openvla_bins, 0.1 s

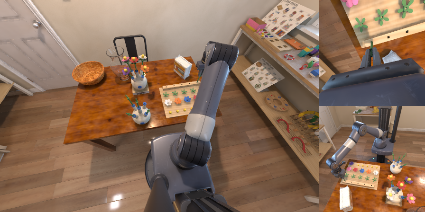R 334 -256 867, 0 51 86, -98 16 -9, 9. Base. Head -8 60. Camera 745, 0 -50 -86

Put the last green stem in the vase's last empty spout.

128 128 128 128 128 128 0 128 128 128 128 128
